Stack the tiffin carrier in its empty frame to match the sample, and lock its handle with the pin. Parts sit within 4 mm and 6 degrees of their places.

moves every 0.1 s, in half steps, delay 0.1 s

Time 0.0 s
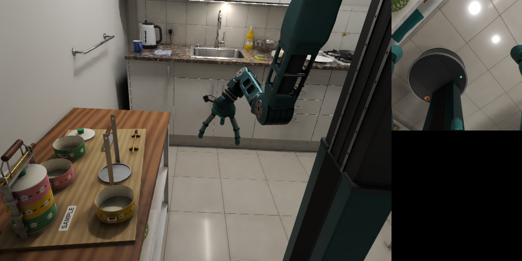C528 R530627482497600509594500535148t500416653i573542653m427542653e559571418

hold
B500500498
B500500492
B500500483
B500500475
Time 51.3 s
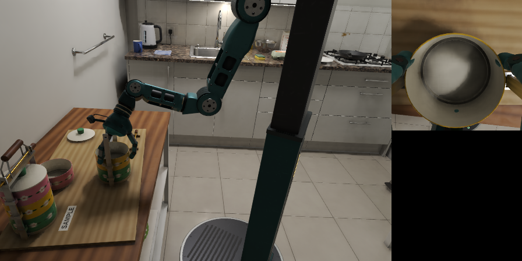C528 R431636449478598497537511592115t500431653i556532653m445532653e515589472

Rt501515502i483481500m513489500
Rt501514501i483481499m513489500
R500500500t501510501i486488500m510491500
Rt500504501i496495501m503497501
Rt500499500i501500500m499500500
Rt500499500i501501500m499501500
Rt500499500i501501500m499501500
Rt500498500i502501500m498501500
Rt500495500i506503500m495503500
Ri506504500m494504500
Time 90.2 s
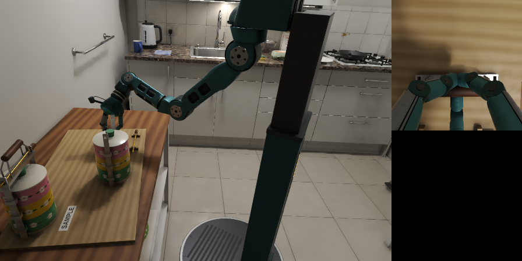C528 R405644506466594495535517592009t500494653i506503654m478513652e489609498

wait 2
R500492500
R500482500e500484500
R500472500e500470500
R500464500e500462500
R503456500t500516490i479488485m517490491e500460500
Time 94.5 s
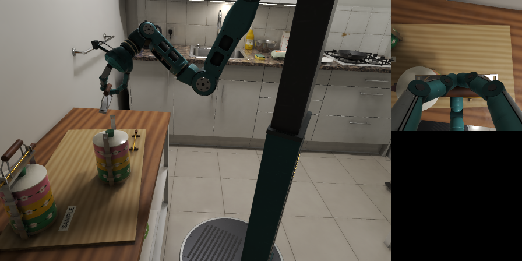C528 R423581470448585496531523592008t500494653i506503653m478513652e511573480

R543498411498500478500
R537510423499500476500
R524518446500500480500
R512524470499500488500
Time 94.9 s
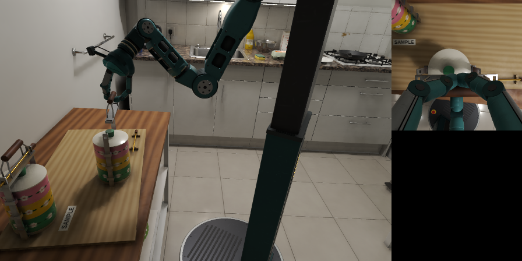C528 R431582451463593496535518592008t500494653i506503653m478513652e510573473

R506518488
hold
R501498502500498500500
hold
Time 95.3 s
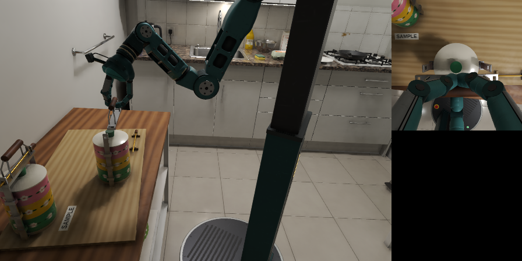C528 R433585449466594495535517592008t500494653i506503653m478513652e511573472

hold
R498502497501500507500
R496502498499500516500
R498502497500500520500
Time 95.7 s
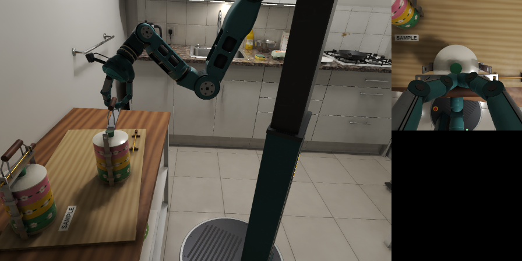C528 R432585449463593495534518592008t500494653i506503653m478513652e512574472

R498504497500500520500
R498506497500500520500
R496508498501500517500
R497514500500500510500
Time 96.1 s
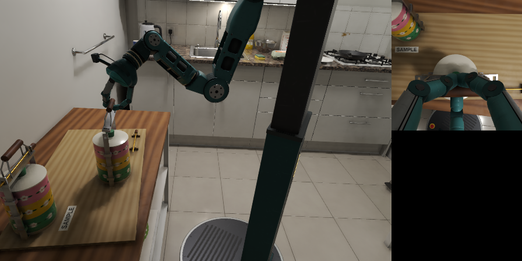C528 R431586448449586496531523592008t500494653i506503653m478513652e520576472

R500518500499500506500
R500516500
R500514500
hold
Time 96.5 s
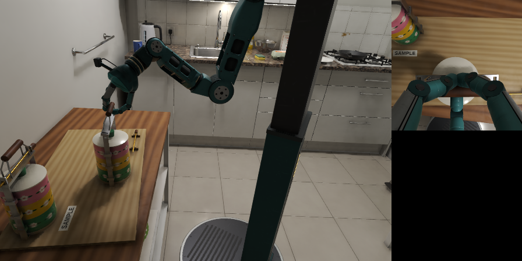C528 R430590448446584496530524592008t500494653i506503653m478513652e524577472

hold
hold
R500512500
R501524502
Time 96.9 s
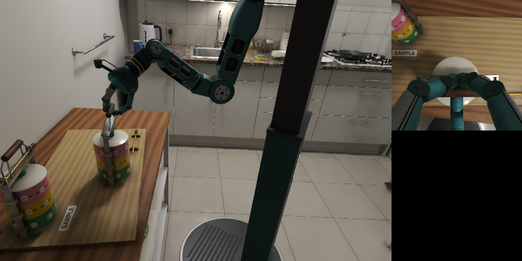C528 R430591448446584496530524592008t500494653i506503653m478513652e525577472

R503524500
R500516500
R500510500
hold
